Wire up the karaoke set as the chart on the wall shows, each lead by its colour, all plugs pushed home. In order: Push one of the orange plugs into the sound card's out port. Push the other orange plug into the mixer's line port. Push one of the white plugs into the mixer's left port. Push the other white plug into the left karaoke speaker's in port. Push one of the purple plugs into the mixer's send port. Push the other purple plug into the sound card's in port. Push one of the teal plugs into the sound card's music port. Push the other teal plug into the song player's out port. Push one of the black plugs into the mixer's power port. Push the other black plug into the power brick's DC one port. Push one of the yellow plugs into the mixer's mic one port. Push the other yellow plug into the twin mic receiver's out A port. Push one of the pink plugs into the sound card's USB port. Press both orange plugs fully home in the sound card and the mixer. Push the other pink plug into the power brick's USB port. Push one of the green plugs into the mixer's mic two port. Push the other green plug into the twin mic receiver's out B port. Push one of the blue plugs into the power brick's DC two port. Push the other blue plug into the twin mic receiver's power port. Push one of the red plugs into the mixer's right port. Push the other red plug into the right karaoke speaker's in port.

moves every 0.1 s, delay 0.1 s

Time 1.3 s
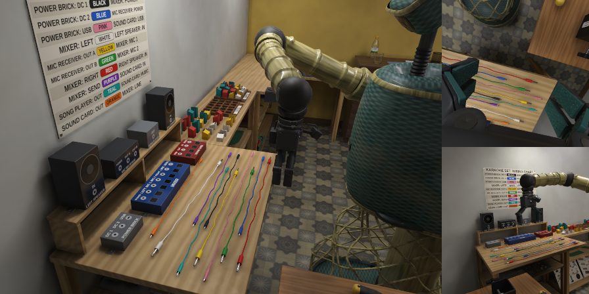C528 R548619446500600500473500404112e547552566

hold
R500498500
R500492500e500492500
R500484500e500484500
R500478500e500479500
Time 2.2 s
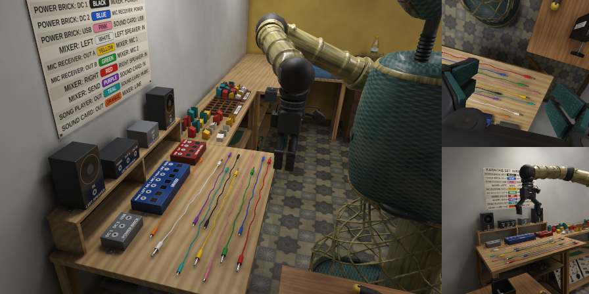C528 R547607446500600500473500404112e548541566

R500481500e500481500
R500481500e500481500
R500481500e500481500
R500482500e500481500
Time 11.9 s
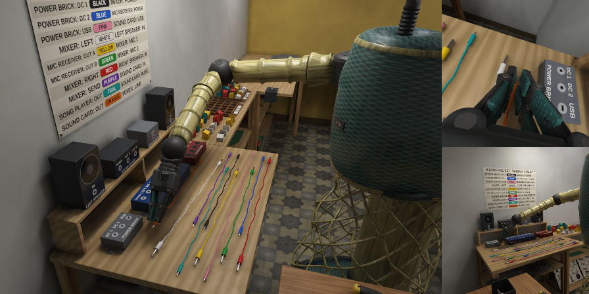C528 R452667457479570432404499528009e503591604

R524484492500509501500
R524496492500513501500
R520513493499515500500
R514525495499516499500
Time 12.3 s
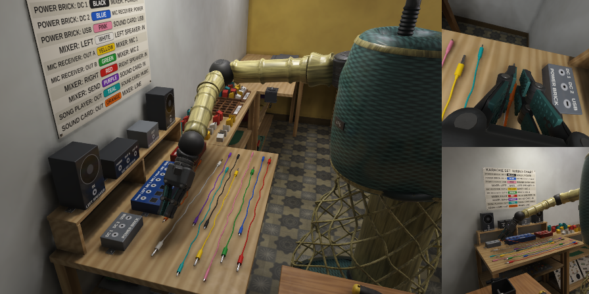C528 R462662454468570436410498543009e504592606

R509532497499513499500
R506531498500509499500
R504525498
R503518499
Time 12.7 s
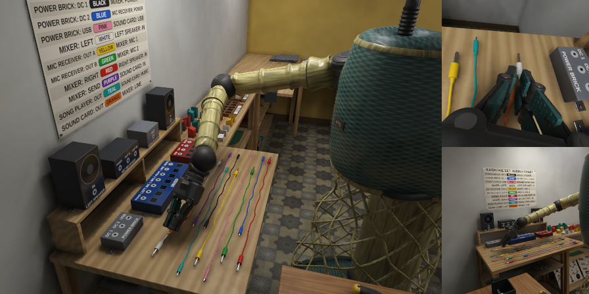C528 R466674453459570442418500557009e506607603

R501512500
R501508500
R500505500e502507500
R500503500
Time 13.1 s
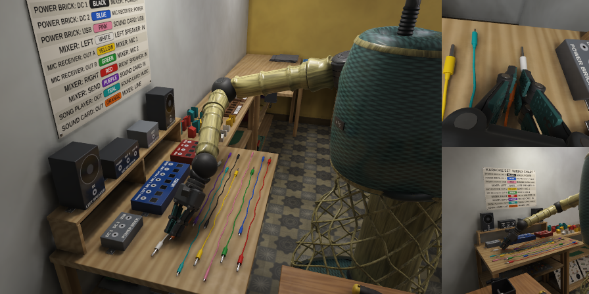C528 R466679453459570442418500557009e507610602

R500502500
hold
hold
hold
R501500500500500500514
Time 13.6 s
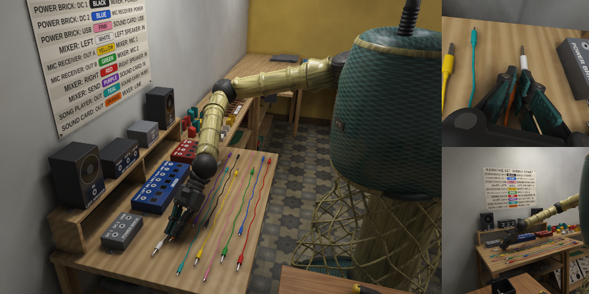C528 R466680453459570442418500557009e507612602

hold
hold
hold
hold
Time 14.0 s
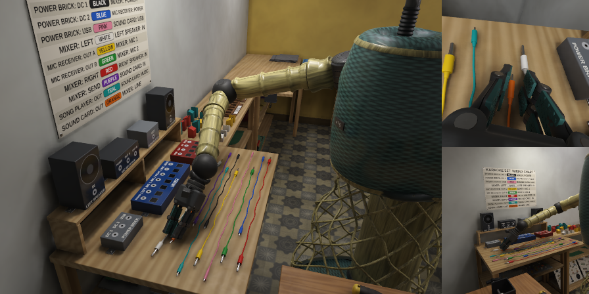C528 R466680453459570442418500557023e507612602

hold
R500490501497498501511
R501482502495496503500
R502483503491493506500
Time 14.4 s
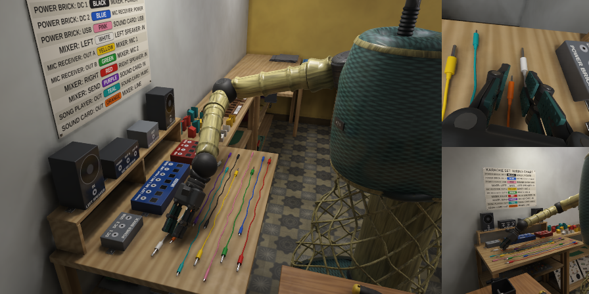C528 R466677453460568439417500556035e507612603

R503489501486489508500
R503492502484487509500
R503493503484487508500
R504494504486489506500
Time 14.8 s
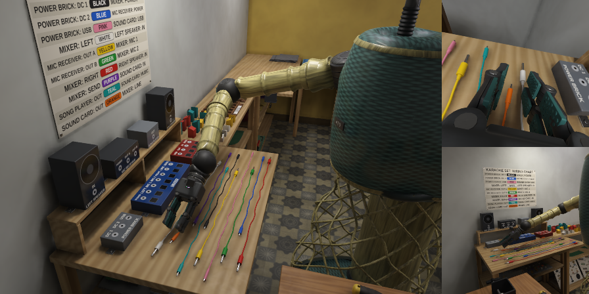C528 R467672454464551422409500542034e512614612

R504496504489491505500
R502497503493495503500
hold
hold
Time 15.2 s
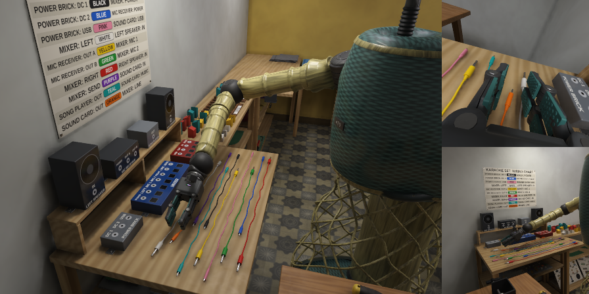C528 R468671456470538412405500532034e516617618

hold
hold
R500505499500503500483
R500510499500506500500
R501514500500508500500
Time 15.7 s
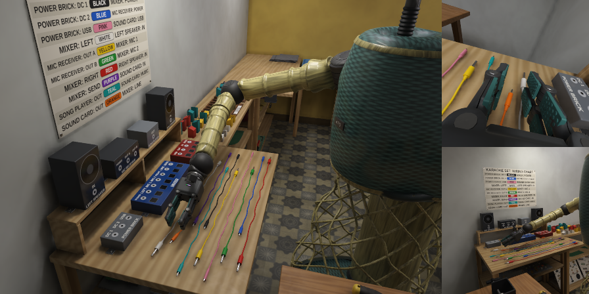C528 R468671456469537413406500534031e517620618

R499514500500509500500
R500514500
R500513500
R500511500
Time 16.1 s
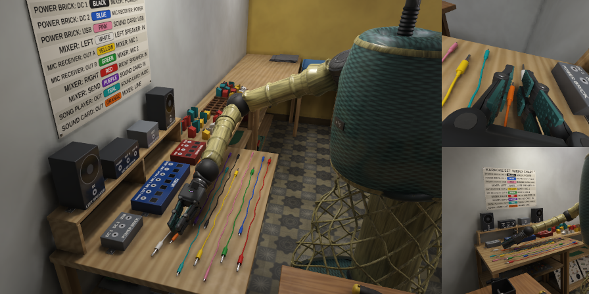C528 R468677456460538416410500543017e524634618

R501508499
R501505500
R500502500500501500500
hold
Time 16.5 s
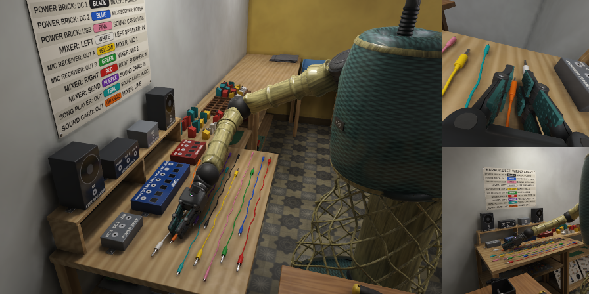C528 R468681456460537416410500543017e526636617

hold
R500501500500500500491
R500501500500500500491
R500501500500500500485
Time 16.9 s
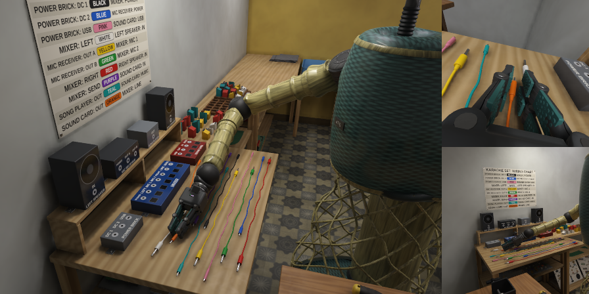C528 R468681456459537416410500544014e526637617

hold
hold
hold
R503488497
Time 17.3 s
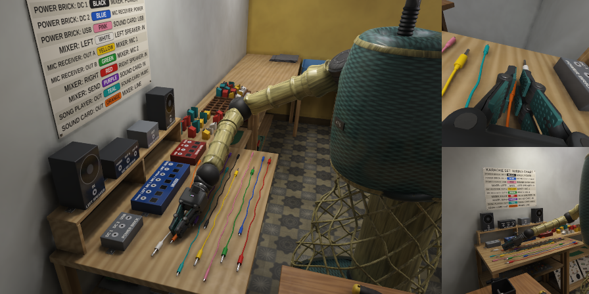C528 R468681456459537416410500544009e526638617

R509476493
R523468484
R536470476
R546476469e503520482
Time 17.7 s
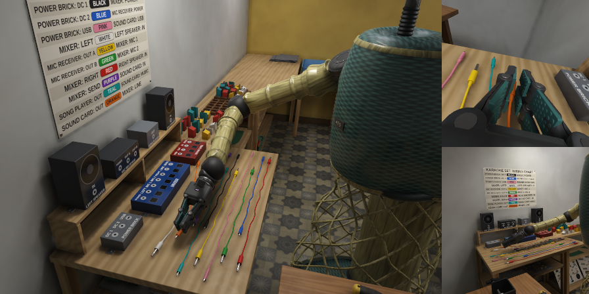C528 R475671451460537416410500544009e525635617

R550482466e505527476
R553486464e506530472
R552489464498498502500e507530470
R552488466494493506500e511530476
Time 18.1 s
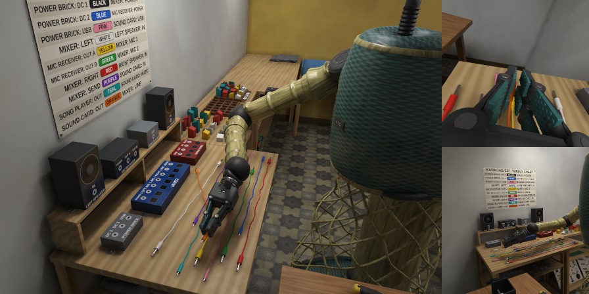C528 R494664439460538417410500544009e526645607

R548486471491488512500
R533484489489484519500
R518483509489482525500
R504485532492482526500
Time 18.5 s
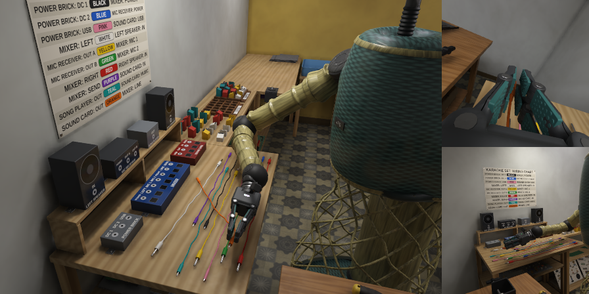C528 R513658428468522408405488530009e531655602

R495488547497483525500
R489491555501486523500
R487493557504488521500
R487494559506490520500
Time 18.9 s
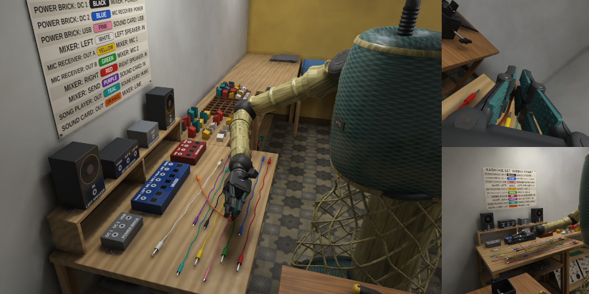C528 R512652449487507401413452508009e533642622

R486494560508491518500
R486495560510492517500
R486496559512492516500e507431539
R486496559514493515500e514437537
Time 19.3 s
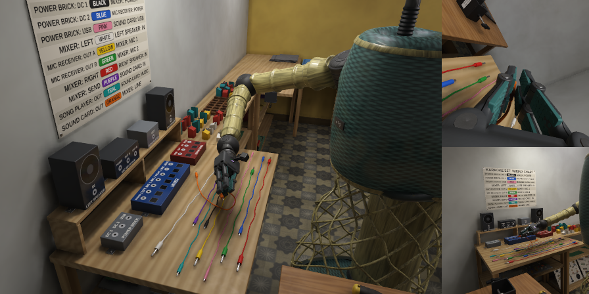C528 R506650474496516401429431492009e534617643

R486497561515494515500e521445535
R486498560516495514500e525454532
R486498557516496512500e524456527
R487498554517496511500e522457522
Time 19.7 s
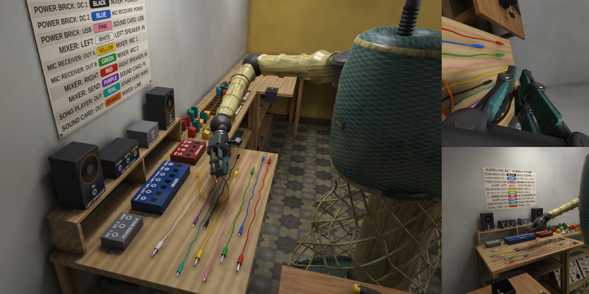C528 R500649499497536407446421471009e543595658

R487498552517497511500e522459519
R487498552518497511500e523466517
R486498557520497511500e527471518
R485499562523498511500e530475516
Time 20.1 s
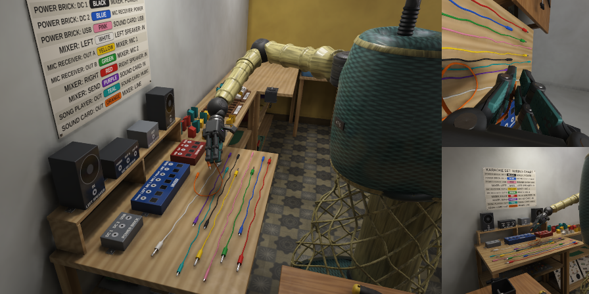C528 R495648521494556418462422450009e553579667

R485499564526498510500e527481514
R484500563528499510500e524488512
R483500563529500510500
R483500562530501510500
